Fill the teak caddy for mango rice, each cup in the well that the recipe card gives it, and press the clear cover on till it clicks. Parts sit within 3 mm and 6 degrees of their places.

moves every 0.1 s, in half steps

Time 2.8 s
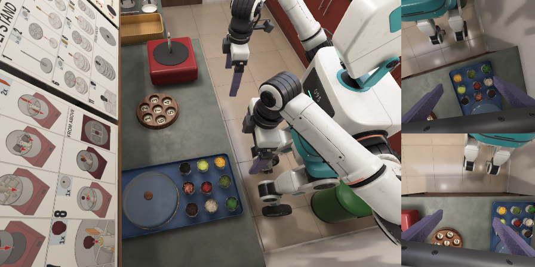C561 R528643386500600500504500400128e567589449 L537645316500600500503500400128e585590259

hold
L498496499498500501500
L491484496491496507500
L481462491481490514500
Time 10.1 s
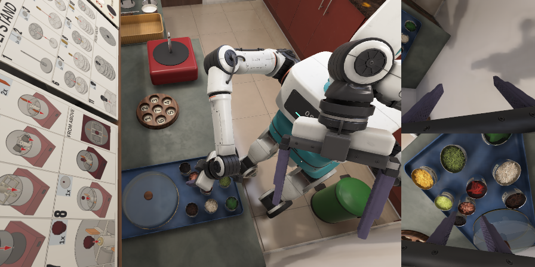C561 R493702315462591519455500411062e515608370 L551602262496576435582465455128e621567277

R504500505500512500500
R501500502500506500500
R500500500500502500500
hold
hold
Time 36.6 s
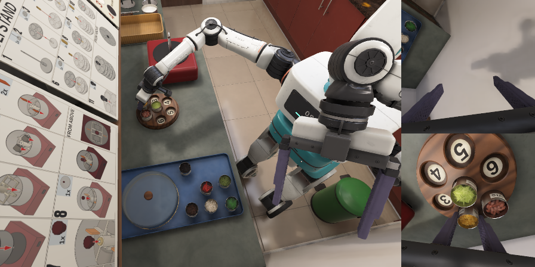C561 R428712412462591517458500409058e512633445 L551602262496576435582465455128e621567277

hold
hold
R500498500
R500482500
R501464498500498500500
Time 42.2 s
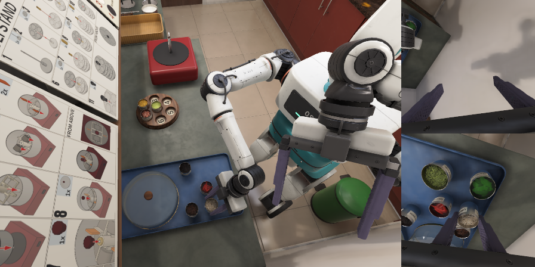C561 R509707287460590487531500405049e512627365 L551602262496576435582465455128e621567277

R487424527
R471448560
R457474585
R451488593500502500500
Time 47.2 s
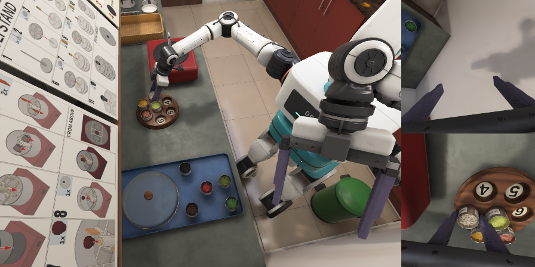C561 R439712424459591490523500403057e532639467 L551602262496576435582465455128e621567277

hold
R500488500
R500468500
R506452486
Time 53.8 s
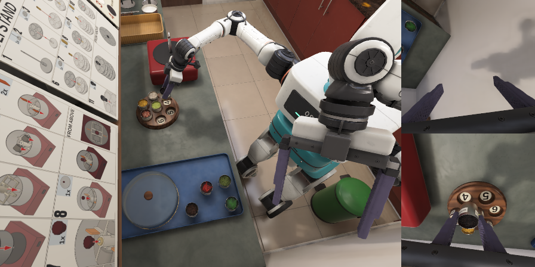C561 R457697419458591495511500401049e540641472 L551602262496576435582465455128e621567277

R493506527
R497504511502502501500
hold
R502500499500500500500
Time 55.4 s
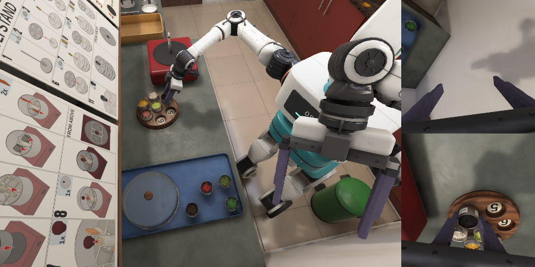C561 R456712421458591496510500400049e541641473 L551602262496576435582465455128e621567277

hold
R500502500500500500511
hold
hold
hold
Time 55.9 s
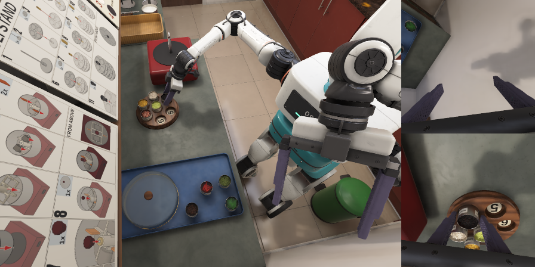C561 R456712421458591496510500400060e541641473 L551602262496576435582465455128e621567277

hold
hold
R500488500
R500470500
R505456488500498500500
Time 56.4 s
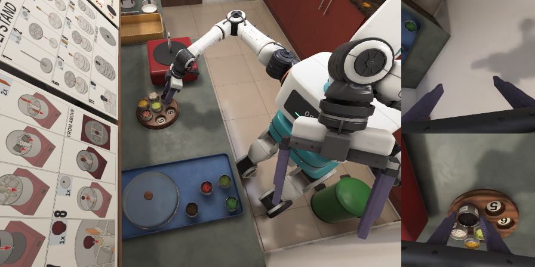C561 R456709421458591496510500400060e541641473 L551602262496576435582465455128e621567277

R515446465500496500500
R526454437500494500500
R535474416500492500500
R540492404500490500500
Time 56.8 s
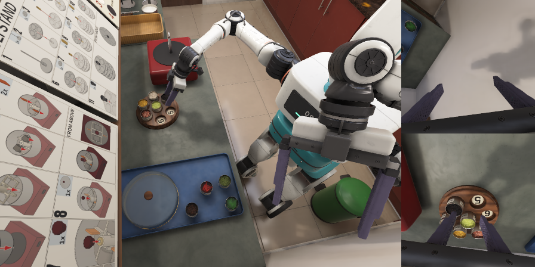C561 R461700409458590494514500401060e537640471 L551602262496576435582465455128e621567277

R541498399499488498500
R541500399499488498500
R541500399500490500500
R543500401500490500500e444484447
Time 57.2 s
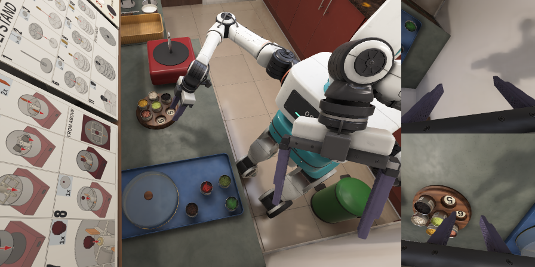C561 R469700389459591491521500402060e526638463 L551602262496576435582465455128e621567277

R543502401499488498500e442482439
R541500401500488500500e442484435
R543500401498488501500e446484426
R541500399498490499500
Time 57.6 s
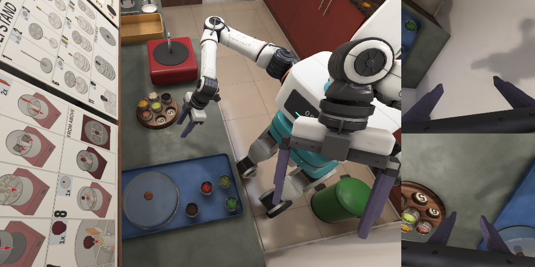C561 R480700365459591488530501405060e513634448 L551602262496576435582465455128e621567277

R541500401499490498500
R541500401500488500500
R543500401498488501500
R543500401498490501500
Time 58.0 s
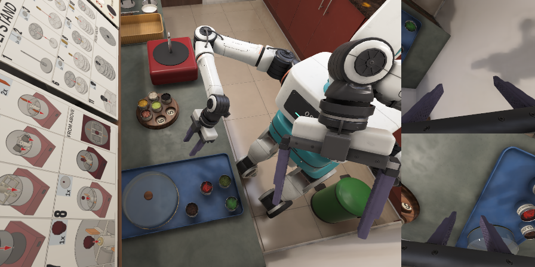C561 R489700343461591484538500407060e504632427 L551602262496576435582465455128e621567277

R542500399500488500500
R541502399499488498500
R541506401498488499500e494496404
R539510408498490501500
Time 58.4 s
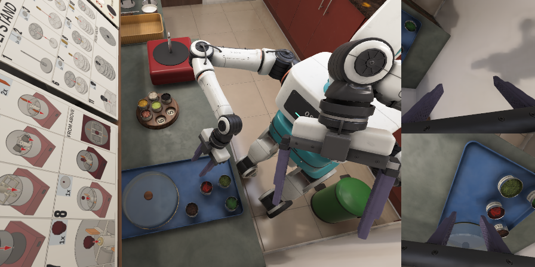C561 R499701320463591481546500411060e500631404 L551602262496576435582465455128e621567277

R535512418498492501500
R528514436500492500500
R519510455500494500500
R511506474498496501500
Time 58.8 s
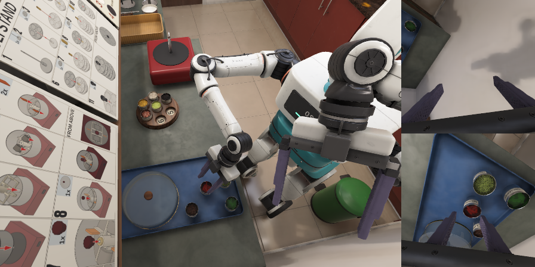C561 R505703306464591480550501413060e502632389 L551602262496576435582465455128e621567277

hold
hold
hold
hold
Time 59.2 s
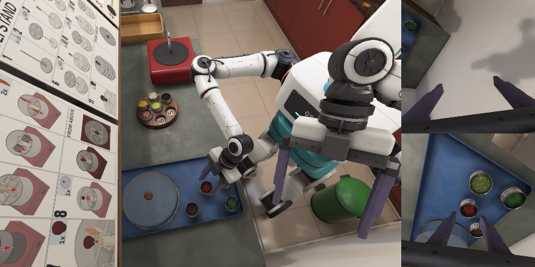C561 R506704305463591479551500414060e502633388 L551602262496576435582465455128e621567277

R500516500500500500504
R498530501
R498536501
R500534500
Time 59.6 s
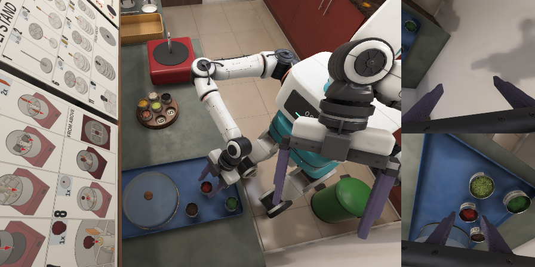C561 R505708305463591479551500414064e502635388 L551602262496576435582465455128e621567277

R502526499
R500516500
R500508500
hold
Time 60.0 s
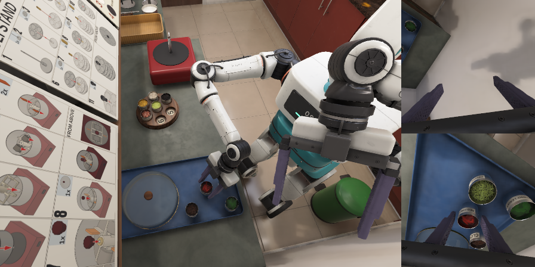C561 R506713305463591479551500414064e502637387 L551602262496576435582465455128e621567277

R500500500
hold
R500500500500500500460
R500500500500500500460
R500500500500500500460
hold
R500500500500500500460
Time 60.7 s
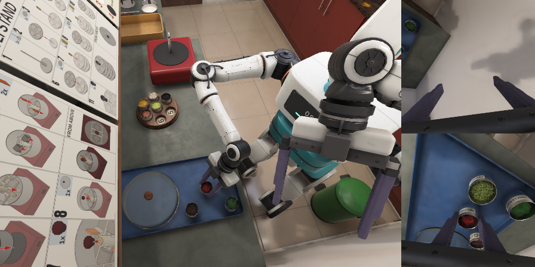C561 R506713305463591479551500414049e502638387 L551602262496576435582465455128e621567277

R500500500500500500490
R500496500500500500490
R500480500500500500490
R498460501
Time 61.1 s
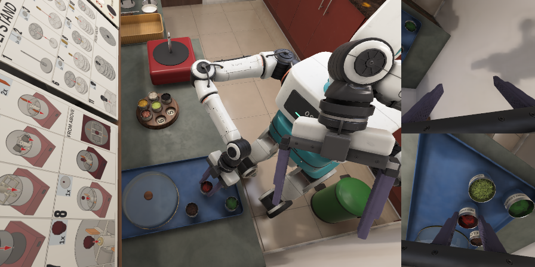C561 R506710305464591478551500414049e502637387 L551602262496576435582465455128e621567277

R497434505
R496418514
R482436547500504500500
R466464578500506500500
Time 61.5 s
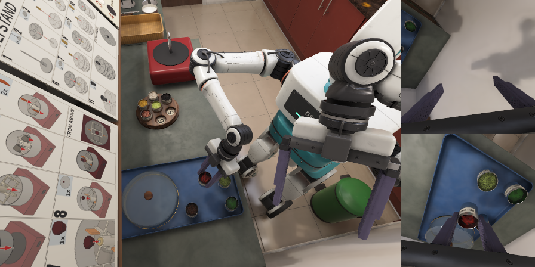C561 R503696312463590479550500413049e501629394 L551602262496576435582465455128e621567277

R456484595499506498500
R455494600502506499500
R457500599502508499500
R457500599502508499500
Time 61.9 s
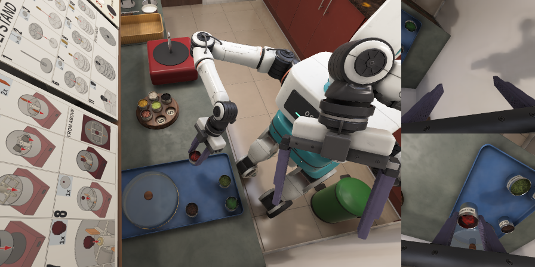C561 R493694334463591480545499411049e501630417 L551602262496576435582465455128e621567277

R457500599502506499500
R457500599500506500500e536506598
R457500599501508502500e541508596
R459500599502506501500e546514591
